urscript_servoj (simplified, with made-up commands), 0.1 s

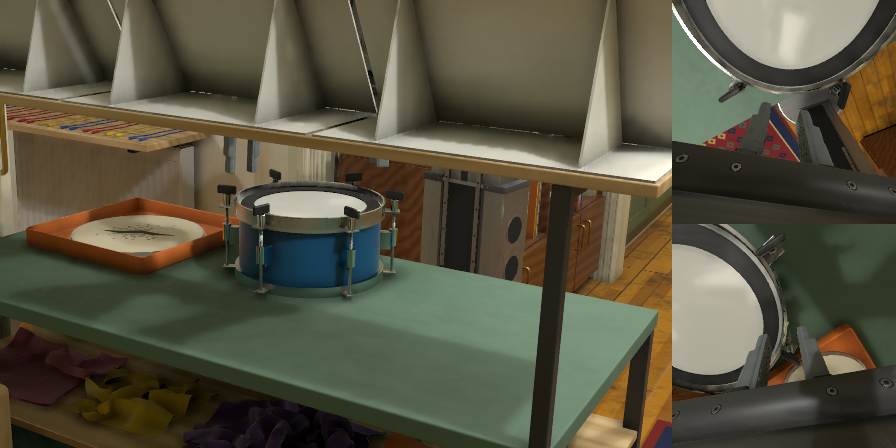R joints 112 -1 -128 82 -54 24 -77, 581 -49 1026, 6 1 -100, 95 -31 5, 30. L joints 110 5 -108 132 -65 4 1, 346 69 1023, 0 0 -100, -56 -83 0, 30. Torso joints 800. Base. Camera 1733 1101 1386, -75 -61 -27, -64 77 3
right: servoj([1.9550, -0.0213, -2.2299, 1.4327, -0.9397, 0.4107, -1.3459])
right: rq_move(185)
left: servoj([1.9174, 0.0936, -1.8907, 2.3099, -1.1330, 0.0762, 0.0110])
left: rq_move(186)
set_torso([0.800])
set_base([0.000, 0.000, 0.0000])

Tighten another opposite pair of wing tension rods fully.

right: servoj([1.9417, -0.0787, -2.2486, 1.3644, -0.9202, 0.4250, -1.7383])
left: servoj([1.9087, 0.0378, -1.8804, 2.2829, -1.1313, 0.0764, 0.1197])
